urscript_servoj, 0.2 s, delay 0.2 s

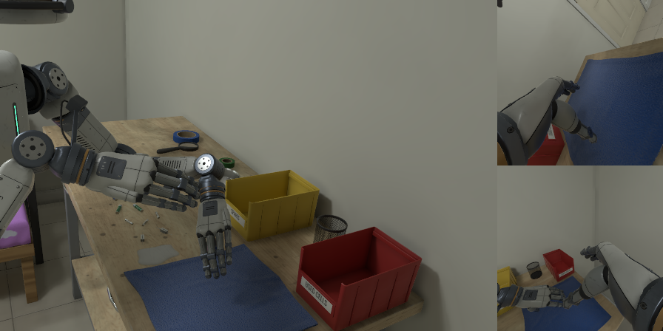R joints 36 29 -38 138 15 -78 83, 447 -1 312, 39 65 -65, 92 -21 34, 96, tips 15 -12 123, 21 106 124, 4 106 125, -13 107 122, -28 104 102. L joints 24 26 -10 84 70 -74 -77, 498 147 71, 31 -13 -94, -18 96 -20, 96, tips 15 12 123, 21 -106 124, 4 -106 125, -13 -107 122, -28 -104 102. Torso joints 708. Camera 725 -637 665, -19 90 -39, 96 25 9
servoj([0.6327, 0.5040, -0.6584, 2.4094, 0.2584, -1.3612, 1.4418]) # right
rq_move(0) # right
set_thumb([0.015, -0.012, 0.123]) # right
set_index([0.021, 0.106, 0.124]) # right
set_middle([0.004, 0.106, 0.125]) # right
set_ring([-0.013, 0.107, 0.122]) # right
set_little([-0.028, 0.104, 0.102]) # right
servoj([0.4141, 0.4518, -0.1827, 1.4743, 1.2249, -1.2929, -1.3428]) # left
rq_move(0) # left
set_thumb([0.015, 0.012, 0.123]) # left
set_index([0.021, -0.106, 0.124]) # left
set_middle([0.004, -0.106, 0.125]) # left
set_ring([-0.013, -0.107, 0.122]) # left
set_little([-0.028, -0.104, 0.102]) # left
set_torso([0.708])

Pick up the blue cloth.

servoj([0.6323, 0.5043, -0.6579, 2.4094, 0.2593, -1.3600, 1.4417]) # right
servoj([0.4790, 0.3935, -0.3236, 1.4220, 1.0506, -1.2558, -1.3243]) # left
